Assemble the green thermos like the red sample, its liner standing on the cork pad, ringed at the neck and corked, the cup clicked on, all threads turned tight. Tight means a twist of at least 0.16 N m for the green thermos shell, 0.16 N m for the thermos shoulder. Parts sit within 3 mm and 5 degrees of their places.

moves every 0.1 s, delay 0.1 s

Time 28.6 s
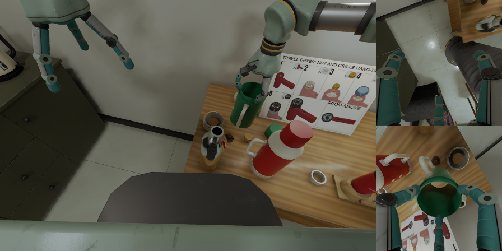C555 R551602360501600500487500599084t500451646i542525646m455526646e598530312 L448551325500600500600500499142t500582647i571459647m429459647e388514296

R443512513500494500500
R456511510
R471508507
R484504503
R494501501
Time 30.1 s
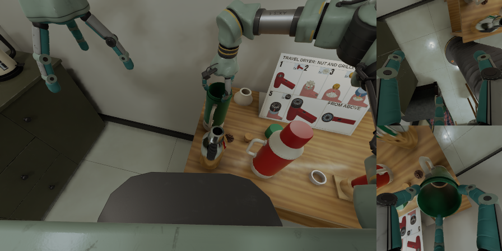C555 R530608365500600500479500598084t500451646i542525646m455526646e582534320 L448551325500600500600500499142t500582647i571459647m429459647e388514296

hold
hold
R500501498
R499504498
R499506498500500501500
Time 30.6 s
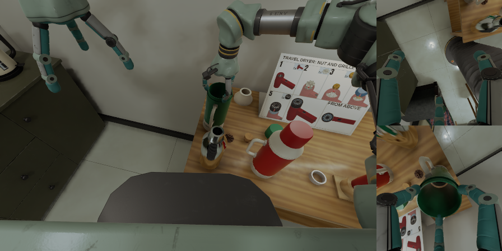C555 R530608365500600500479500598084t500451646i542525646m455526646e582534320 L448551325500600500600500499142t500582647i571459647m429459647e388514296

R500507498
R501505499
R501505499
Ri452474478m547470479
hold
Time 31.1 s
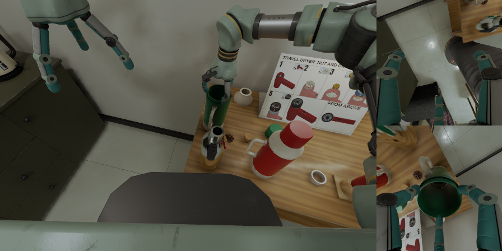C555 R530611365500600500479500598084t500451646i542525646m455526646e582535320 L448551325500600500600500499142t500582647i571459647m429459647e388514296

hold
hold
R503500498
R503497498
R503497498
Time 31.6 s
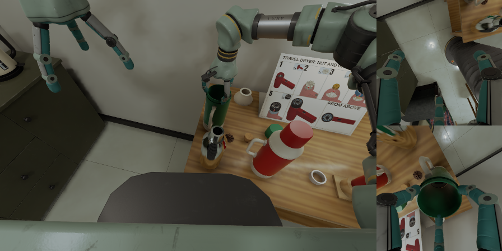C555 R530611366500600500479500598084t500451646i542525646m455526646e582536320 L448552325500600500600500499142t500582647i571459647m429459647e388514296

R503498498
R502501498
R501503498501500500500
R500503498
Ri454474478m549472478
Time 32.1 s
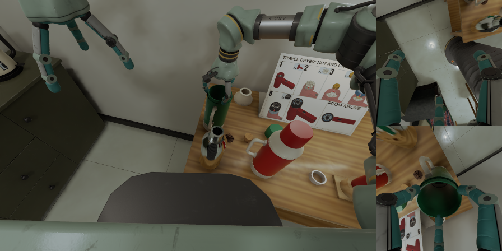C555 R530611365500600500479500598084t500451646i541525646m454525646e583536320 L448551325500600500600500499142t500582647i571459647m429459647e388514296

hold
hold
R501503499500512501500
R501504499500526501500
R501505499500545501500
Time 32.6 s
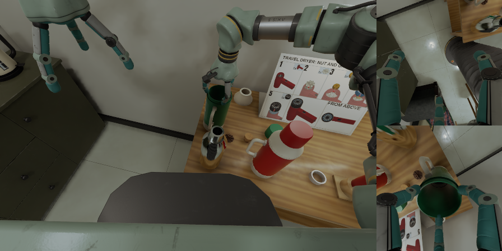C555 R530611365500600500481500598084t500451646i541525646m454526646e583536320 L448551325500600500600500499142t500582647i571459647m429459647e388514296

R501505499500558500500
R501506500500567500500
R502505500500570500500
R502505500500571501500
R502505499500572501500
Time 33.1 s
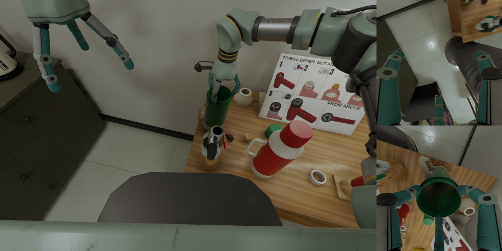C555 R530612366500600500557500582084t500451646i541525646m454526646e583538321 L448552325500600500600500499142t500582647i571459647m429459647e388514296

R502505499500572501500
R503505499500572500500
R503505498500571500500
R503505498500571501500
R503505498500571501500
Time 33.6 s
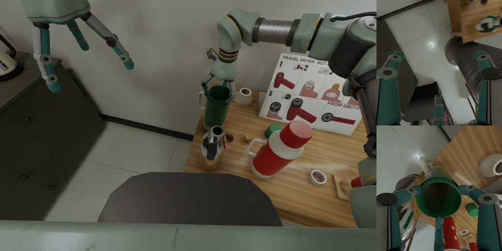C555 R531612367500600500600500493084t500451646i541525646m455526646e584541321 L448552325500600500600500499142t500582647i571459647m429459647e388514296

R503505498500571501500
R502505497499572500500
R502506497499572500500
R502505497500572500500e501520501
R502505496500571500500e503519500
